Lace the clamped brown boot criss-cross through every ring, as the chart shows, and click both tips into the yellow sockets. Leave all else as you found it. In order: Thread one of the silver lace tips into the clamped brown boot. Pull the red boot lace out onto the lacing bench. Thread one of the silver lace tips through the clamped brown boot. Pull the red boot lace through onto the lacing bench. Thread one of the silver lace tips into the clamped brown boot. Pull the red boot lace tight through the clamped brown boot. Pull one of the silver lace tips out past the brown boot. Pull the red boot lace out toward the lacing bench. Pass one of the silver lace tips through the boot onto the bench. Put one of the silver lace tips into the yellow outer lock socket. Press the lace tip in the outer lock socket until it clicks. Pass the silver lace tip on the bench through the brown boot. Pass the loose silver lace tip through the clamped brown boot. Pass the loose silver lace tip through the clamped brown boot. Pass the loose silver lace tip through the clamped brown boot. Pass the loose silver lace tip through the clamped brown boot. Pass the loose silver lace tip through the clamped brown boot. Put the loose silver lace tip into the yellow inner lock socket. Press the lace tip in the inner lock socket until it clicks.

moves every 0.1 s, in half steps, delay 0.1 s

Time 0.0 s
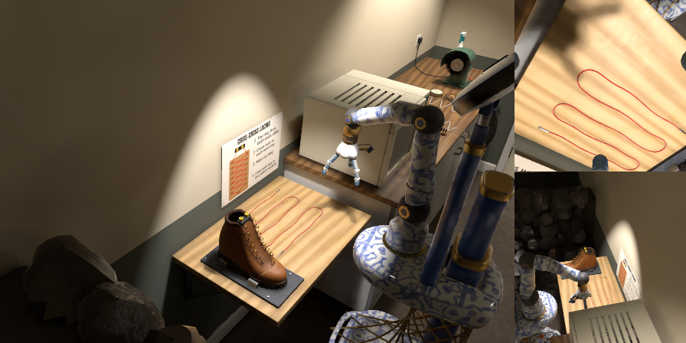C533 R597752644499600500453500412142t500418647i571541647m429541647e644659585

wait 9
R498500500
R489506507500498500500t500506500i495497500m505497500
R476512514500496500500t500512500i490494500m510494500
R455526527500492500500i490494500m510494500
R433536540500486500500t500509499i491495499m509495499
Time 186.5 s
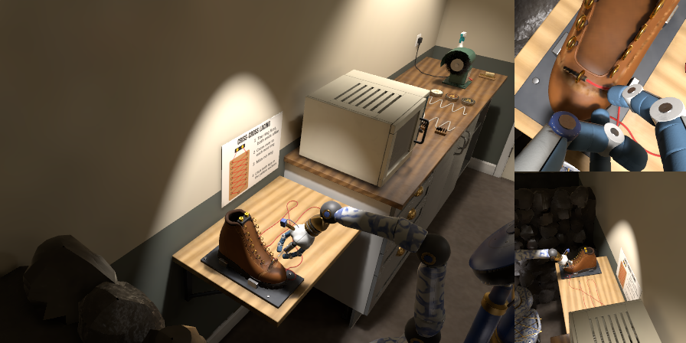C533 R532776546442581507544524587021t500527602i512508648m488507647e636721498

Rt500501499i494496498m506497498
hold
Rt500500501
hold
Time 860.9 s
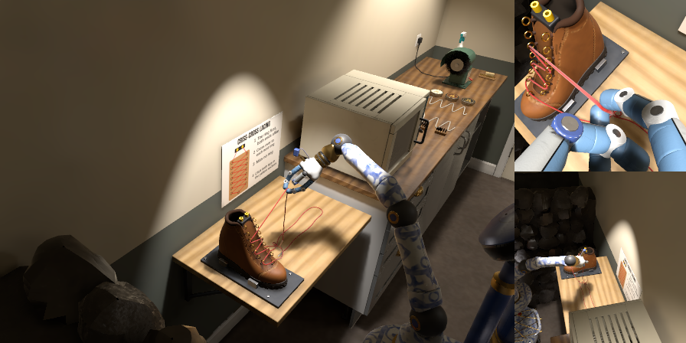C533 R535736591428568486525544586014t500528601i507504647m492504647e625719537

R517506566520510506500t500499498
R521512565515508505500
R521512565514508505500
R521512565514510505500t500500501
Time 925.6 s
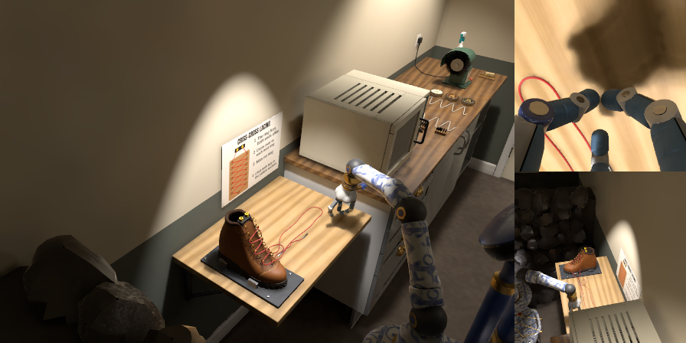C533 R597792633492598518502518402025t500490647i508505646m464520647e635725547

hold
hold
hold
R490498494500504500500
R478498485500510498500
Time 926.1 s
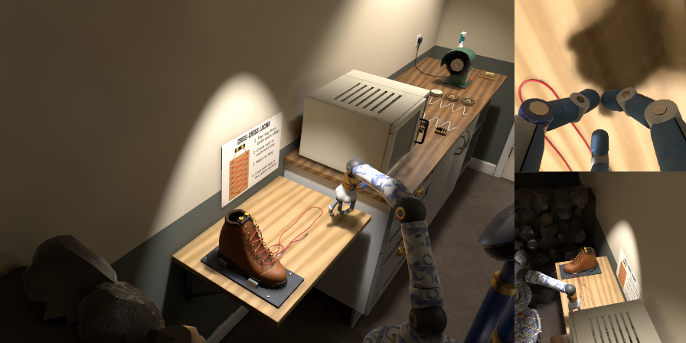C533 R597792633492598518503518402025t500490647i508505646m464520647e635725548

R456498469499520496500
R437496457499530496500
R420496447499536494500
R412496440499540494500
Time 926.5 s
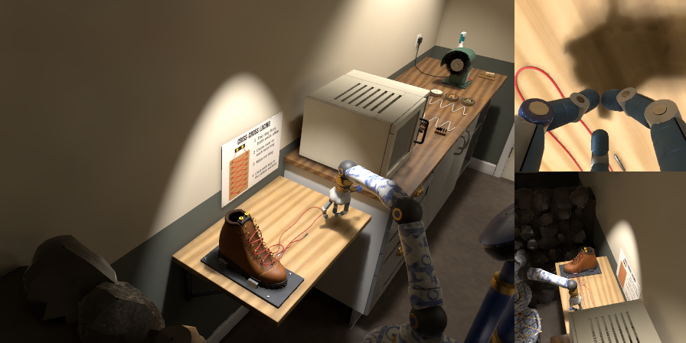C533 R589792627496598518490518402025t500490647i508505646m464520647e630724545

R407496437501542494500
R409494437503542493500
R415496442503538493500
R425496450501534496500
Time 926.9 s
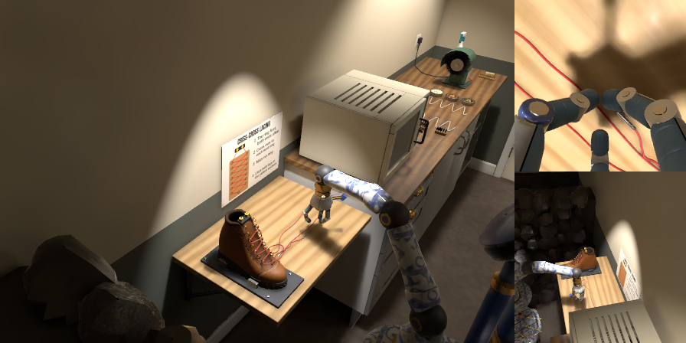C533 R571791614506598518462519409025t500490647i508505646m464520647e618724539

R447498465501526498500
R468498479502516500500
R488500491
R495500497
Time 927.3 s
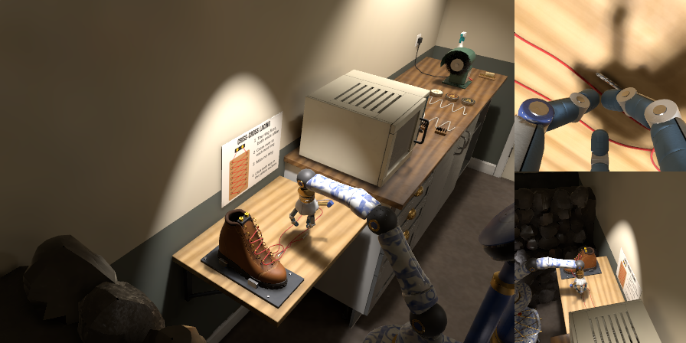C533 R559790606512598518446521418025t500490647i508505646m464520647e609727537

hold
hold
Rt500492499i510505498m505498491
Rt500475497i525514498m500500497
Rt500464500i526514501m494504501
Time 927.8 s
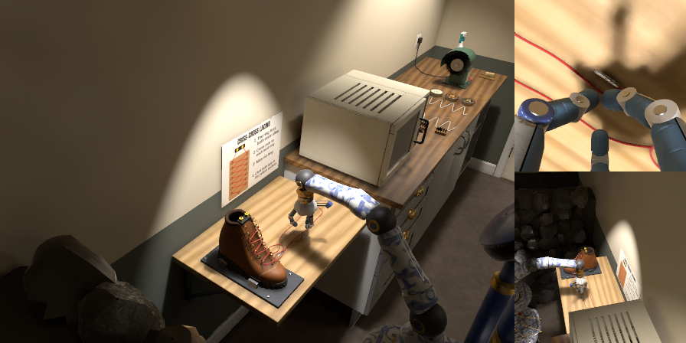C533 R559791606511598518446521418025t500489646i509506646m465520645e609727537

Rt500470501i526515502m488507504
Rt500474501i525514501m485509503
Rt500478500i523513500m484509501
Rt500480500i521512500m484509501
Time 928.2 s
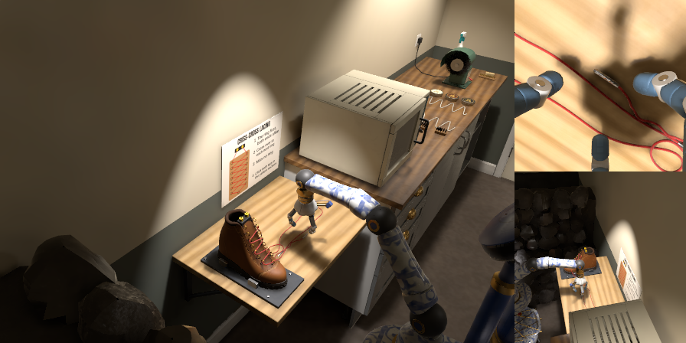C533 R559791606511598518446521418079t500453647i539522647m457525646e609727537

Rt500479500i519511500m486508500
Rt500481500i516509500m483510500
Rt500486500i513508499m489506500
Rm493504500
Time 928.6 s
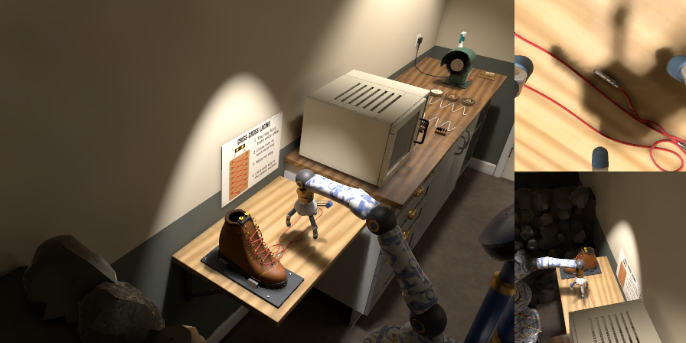C533 R559790606511598518446521418130t500426647i564537647m438536647e609727537

Rt500497500m497502500
hold
Rm498501500
hold
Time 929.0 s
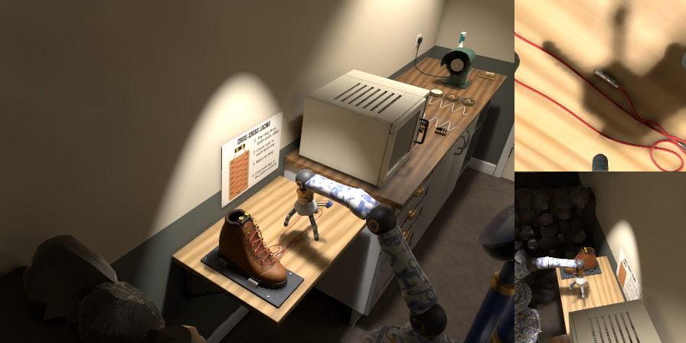C533 R559791606511598518446521418142t500418647i571541646m430541647e609727537

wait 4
Rt500501500i498499501m501499500
Rt500507500i493496501m506497500
Rt500512500i489493500m510494500
Rt500511500i490494500m510495500
Rt500509499i491495499m509495499
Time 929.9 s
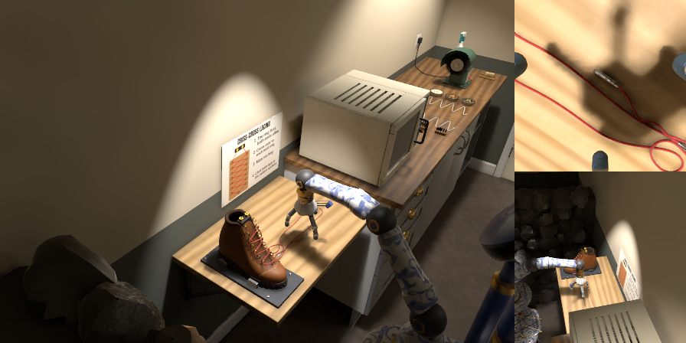C533 R559790606511598518446521418130t500427647i563536647m436537647e609727537

Rt500506500i491495500m509495500
Rt500505500i490494500m509495500
Rt500505500i490494500m510494500
Rt500507500i490494500m510494500
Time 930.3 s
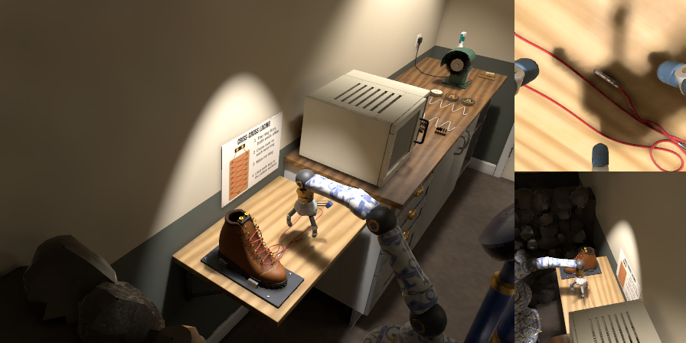C533 R559791606511598518446521418108t500435647i552530647m447531647e609727537

Rt500508500i490494500m509494500
Rt500508500i490494499m510494500
Rt500508500i490494495m510494497
Rt500508500i490494491m510494493
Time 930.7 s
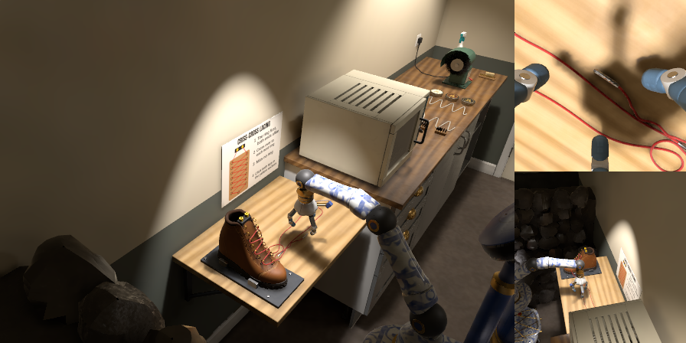C533 R559791606511598518446521418084t500444647i540523646m458524647e609727537

Rt500509500i489494487m510494489
Rt500509498i490494490m511494488
Rt500512493i490494494m510495492
Rt500512489i490495498m510495496
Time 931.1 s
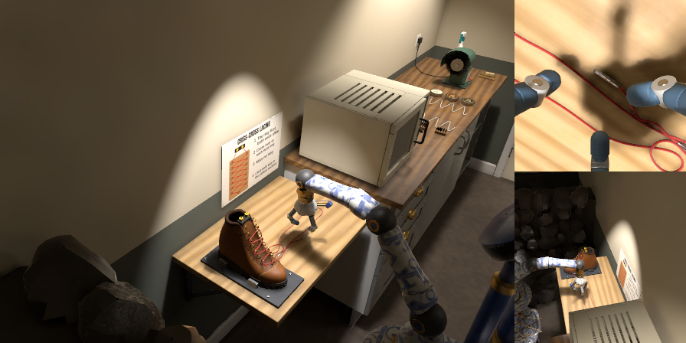C533 R559791606511598518446521418057t500455646i527516634m472516635e609727537

Rt500513488i490494500m508495499
Rt500511492i495497500m510494500
Rt500508496i496497500m505497500
Rt500506499i497498500m505497500
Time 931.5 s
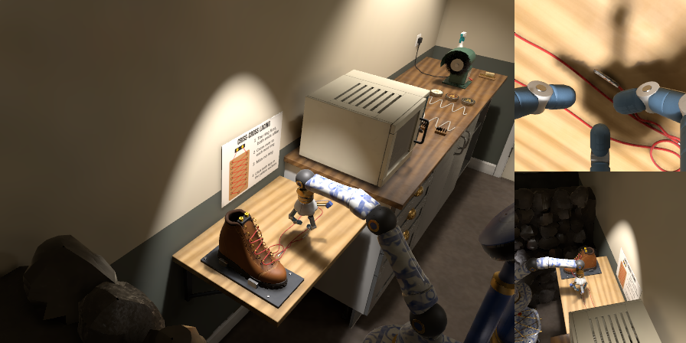C533 R559791606511598518446521418031t500471633i518510633m482510633e609727537

Rt500505500
Rt500505500
Rt500507500
hold
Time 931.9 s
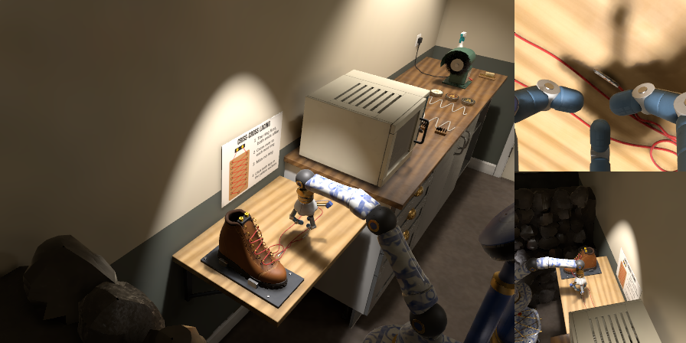C533 R559790606511598518446521418023t500477633i515509633m485509633e609727537

Rt500502500
Rt500502498i496498497m504498497
Rt500502500i500500499m499500500
Rm499500500
Ri501501501m498501501
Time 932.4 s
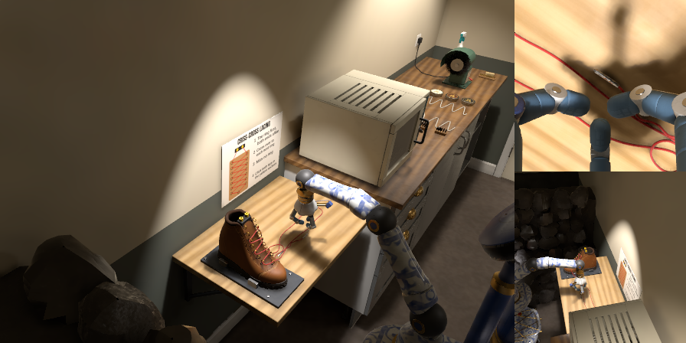C533 R559791606511598518446521418017t500482632i514508631m487508632e609727537

hold
Rt500495503
Rt500486507
Rt500485507
Rt500485506
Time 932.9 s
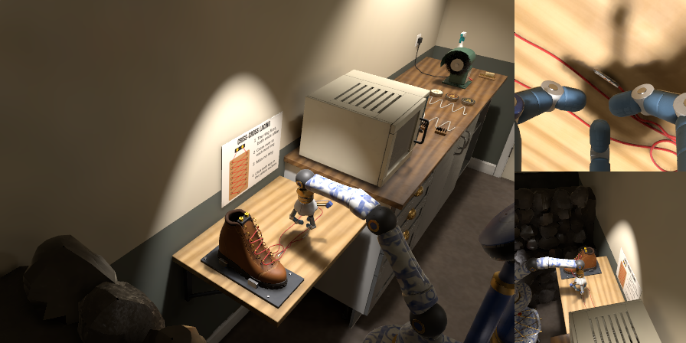C533 R559791606511598518446521418023t500475637i514509632m485508632e609727537

Rt500484505
Rt500483504
Rt500483503
Rt500482502
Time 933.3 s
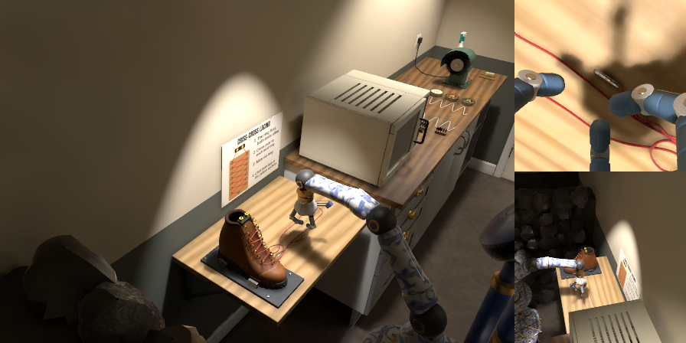C533 R559791606511598518446521418037t500455644i514509632m485508632e609727537

Rt500482500
Rt500482499
Rt500482498
Rt500482496
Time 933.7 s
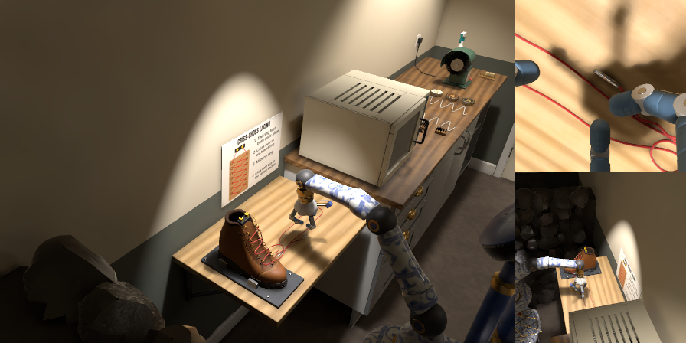C533 R559790606511598518446521418051t500433644i514509632m485508632e609727537

Rt500482495
Rt500482494
R500508500t500485494
R500520500t500489495
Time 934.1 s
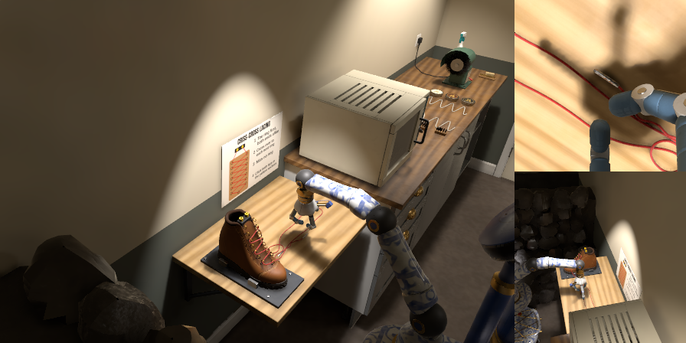C533 R559791606511598518446521418066t500411639i514509632m485508632e609727537

R500536500t500492496
R502548500t500494497
R502546500t500494497
R500536500t500494497
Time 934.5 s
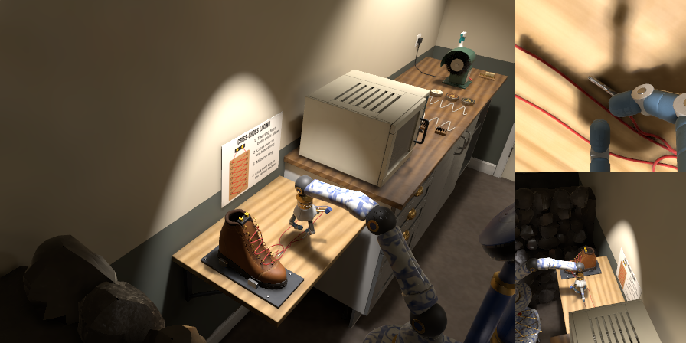C533 R559799606511598517446521418073t500400634i514509632m485508632e608728538

R500522500t500494497
R500510500t500494496
Rt500495496
Rt500495496
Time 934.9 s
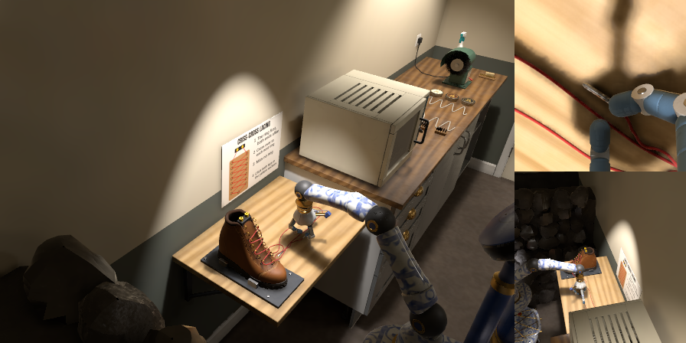C533 R559803606511598518446521419078t500393630i514509632m485508632e608728538

Rt500496497
R500506498500502498500
R499516496500506498500
R499522494498506500500
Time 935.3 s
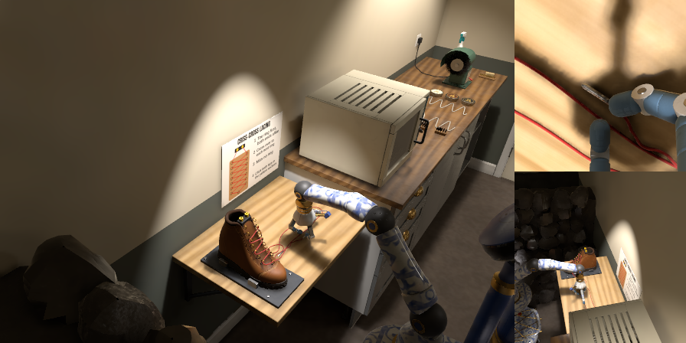C533 R559804606512598517445521419081t500388626i514509632m485508632e608729538

R499522496
R500514498500502500500
hold
hold
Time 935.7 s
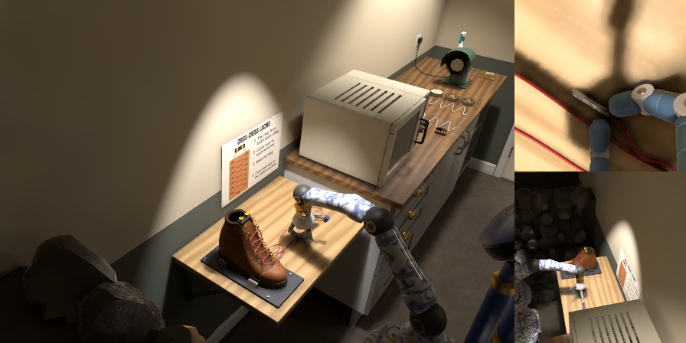C533 R559807605513598516443521420081t500388626i514509632m485508632e607730539

hold
R500500500
R500502500
hold
R500504500
hold
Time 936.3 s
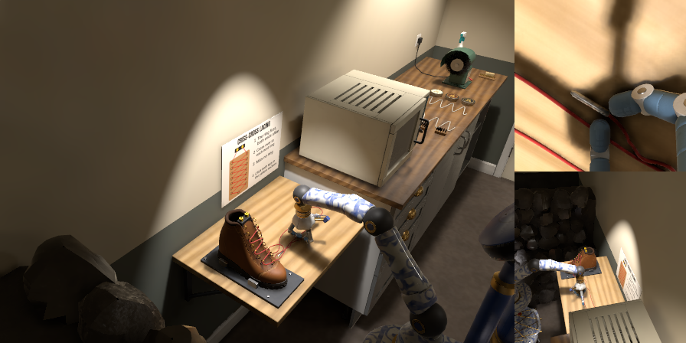C533 R559808605513598516443521420081t500388626i514509632m485508632e607730539

R500504500
R500504500
R500504500
R500500500
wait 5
R502498500
R504496499
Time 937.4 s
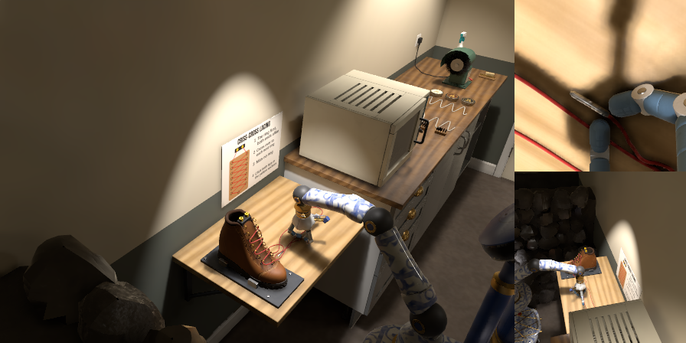C533 R559808605513598516443521420081t500388626i514508632m485508632e607730539

R505494497
R505496497
hold
hold
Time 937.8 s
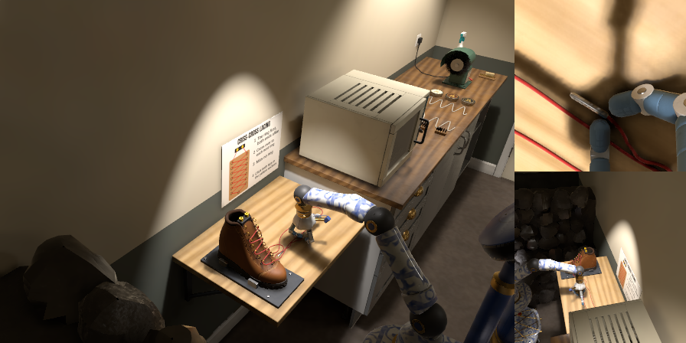C533 R559807604513598516443521420081t500388626i514508632m485508632e608729538

hold
hold
hold
R500502500
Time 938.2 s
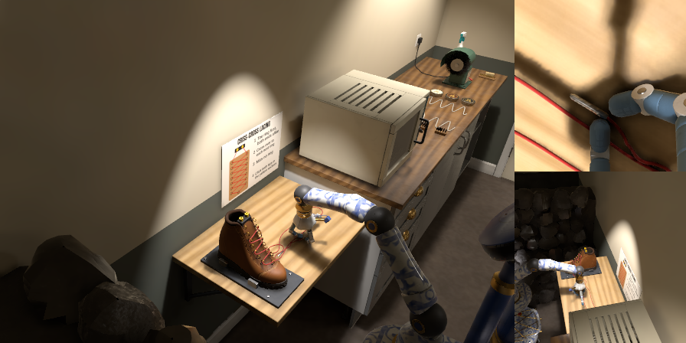C533 R560807604513598516443521420081t500388626i514508632m485508632e608729538

hold
R500504500
hold
R500504500
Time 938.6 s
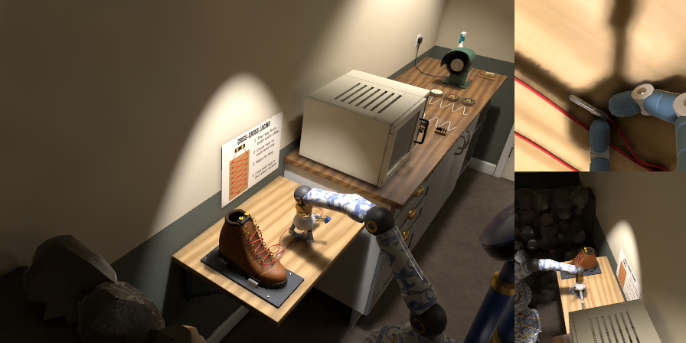C533 R560808604513598516443521420081t500388626i514508632m485508632e608729538

hold
R502504500
R500500500
hold
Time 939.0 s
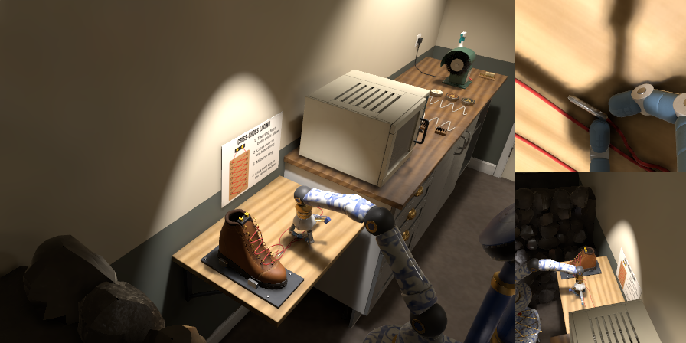C533 R559808604512598517443521420081t500388626i514508632m485508632e608729538

R500500500
hold
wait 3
R497500503
R495500503
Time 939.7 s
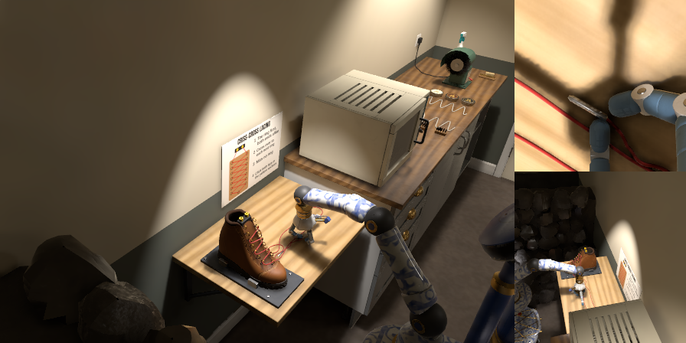C533 R559808604513598516443521420081t500388626i514508632m485508632e608729538

R493500504
R499500502
R502500500
hold
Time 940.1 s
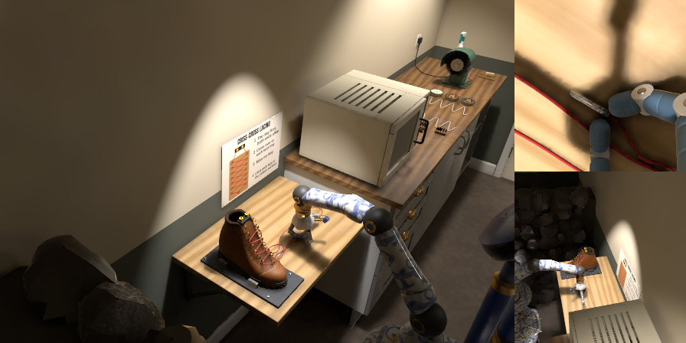C533 R559808605513598516443521420081t500388626i514508632m486508632e607730539

hold
hold
hold
R500502500
hold
R500504500
hold
R500500500
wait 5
R502502501t500516513i498499501m502500501
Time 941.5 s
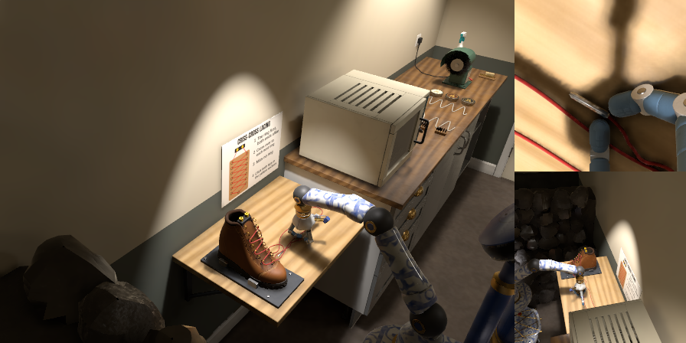C533 R559808605513598516443521420081t500388626i514508632m485508632e607730539

R504502501t500535520i496498500m504498500
Rt500533518
Rt500522509i496497500m504498500
Rt500513502i496497500m504498500
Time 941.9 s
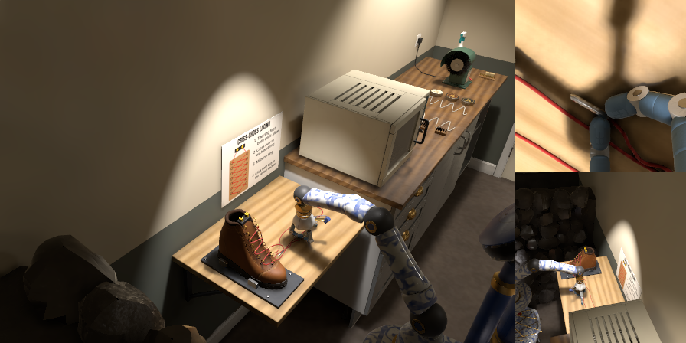C533 R559808605512598516443521420055t500420645i511507632m488506632e607729538

Rt500512501m504498501
Ri496498500m504498500
Rt500504500i500501500m500501500
Rm499501500
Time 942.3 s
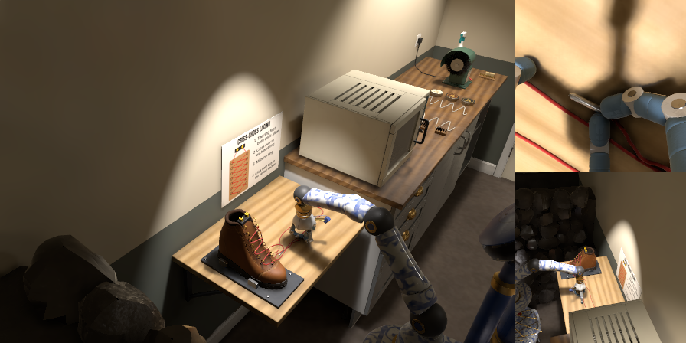C533 R559808605512598516443521420042t500433647i509504633m491504633e607729538

Rt500498500
R500502500t500497500
Rt500495501i498499499m502499499
Rt500501502i494497497m505497497
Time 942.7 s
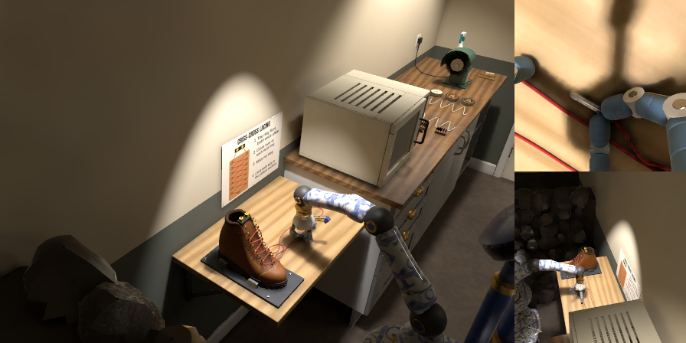C533 R559808605513598516443521420044t500430646i509505632m491505632e607729539

Rt500509503i490495493m510495493
Rt500515502i488494490m512494490
Rm512495491
hold
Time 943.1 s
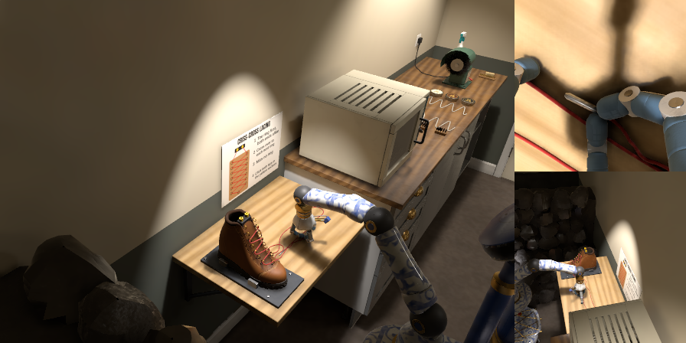C533 R559808605513598517443521421039t500436649i508501631m491501631e607729538

Rt500507501
Ri488498493
hold
hold
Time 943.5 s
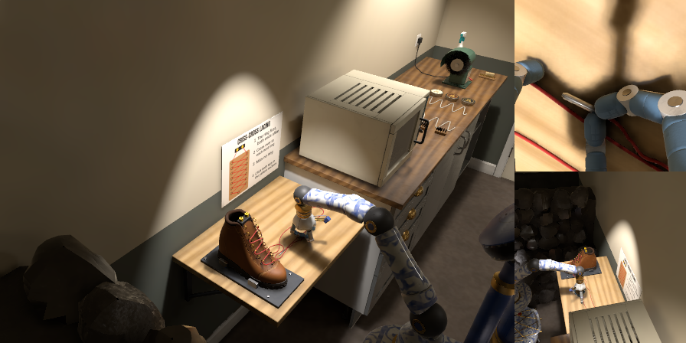C533 R559808605513598517443522421037t500438649i508499631m491500630e607729538

hold
Rt500498500
Rt500486496i493499496m507499496
hold
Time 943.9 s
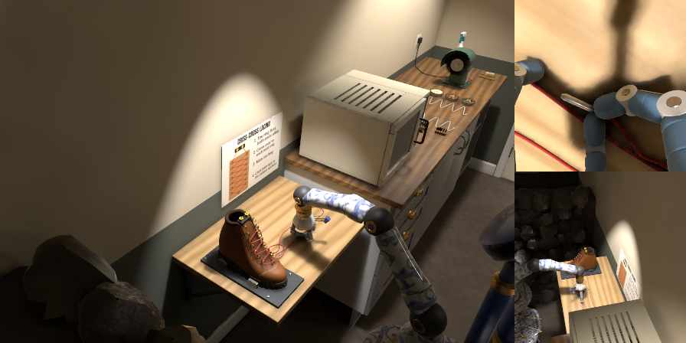C533 R559808605513598517443522421037t500437649i508499631m491500631e607729538

Rt500486495
Rt500486494
Rt500486494
Rt500487493i494500496m506499496
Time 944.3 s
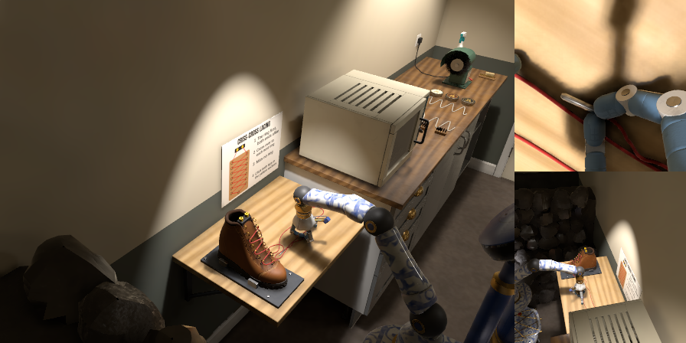C533 R559809605513598516443521420050t500419643i508499631m491500631e607730538

hold
Rt500495497
hold
hold
hold
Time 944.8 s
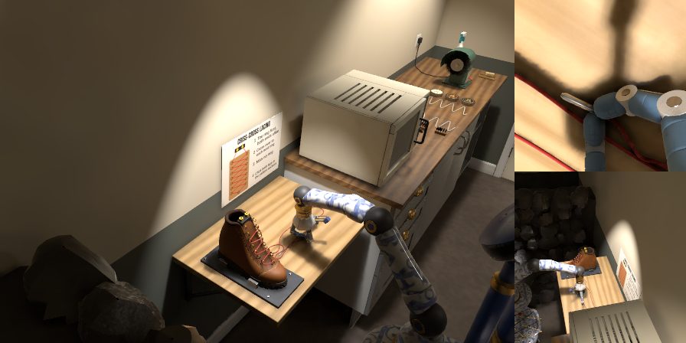C533 R559809605513598516443521420058t500407637i508499631m491499631e607730539

R500494500
R500488500
R500482500
R500476500
R500466500
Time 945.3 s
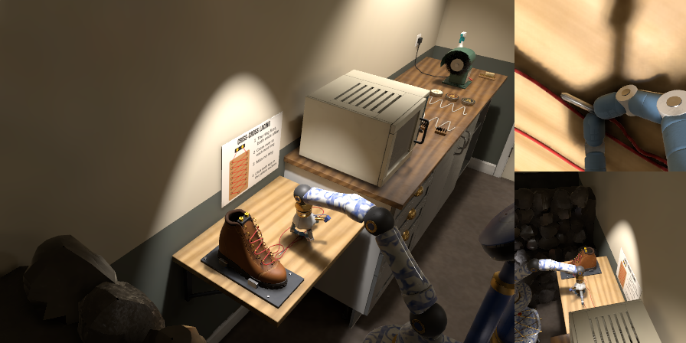C533 R559806605513598516443521420058t500407637i508499631m491499631e608729538

R500460500
R500464500
R500474500
R500486500
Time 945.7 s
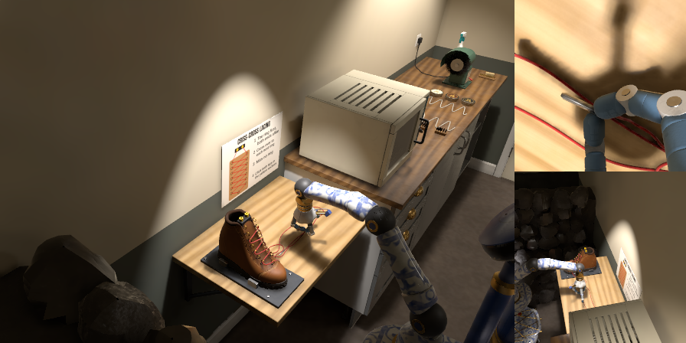C533 R559799605513598517443521420058t500407637i508499631m491499631e608728537

R500494500
hold
hold
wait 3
R508494500500504502500
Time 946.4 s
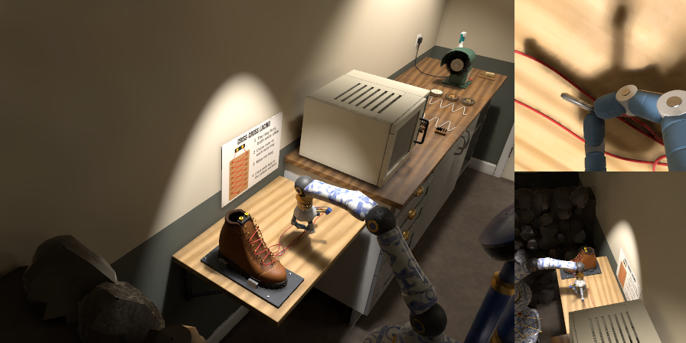C533 R559797605513598516443521420058t500407637i508499631m491499631e608728537

R518484500501508506500
R533472501502514508500
R543464500500520510500
R551460498501522512500
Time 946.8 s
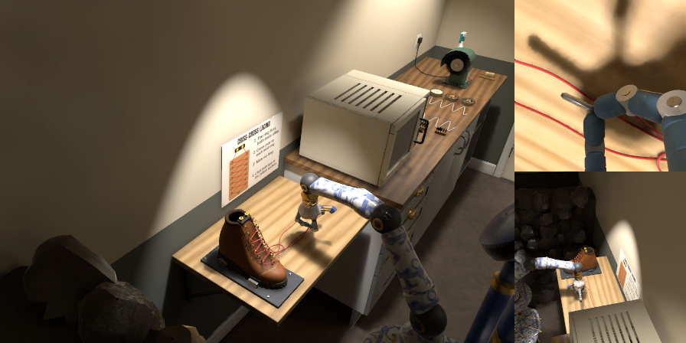C533 R564793605510598517437519425058t500407637i508499631m491499631e612725536

R553460500501522512500
R556464501501520512500
R556472503500520510500
R561474504500520510500
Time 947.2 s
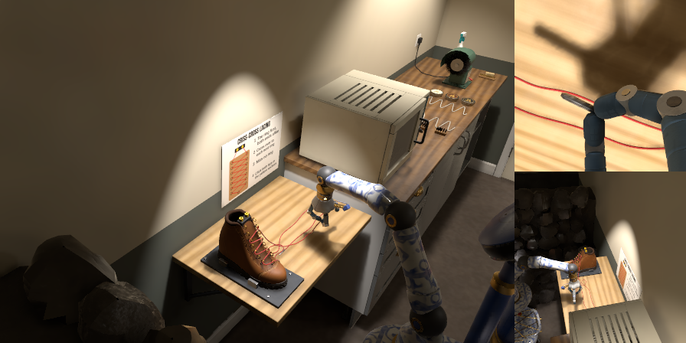C533 R575786605503599516424513436058t500407637i508499631m491499631e620717531

R561476506500520508500
R561478506500518508500
R557480505500518508500
R546484504500514508500
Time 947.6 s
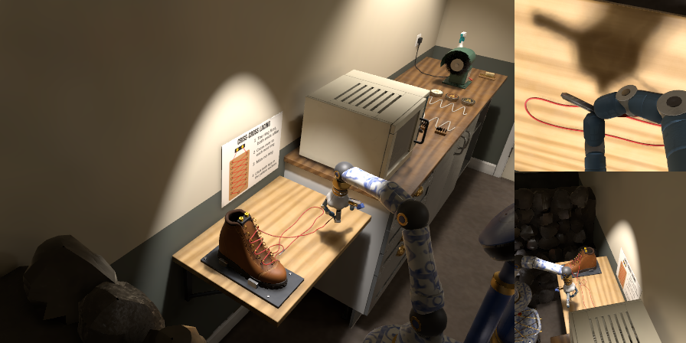C533 R587781607499599516416508447058t500407637i508499631m491499631e628713527

R531488503499510504500
R515492501
R504498501
R500500500500500500500
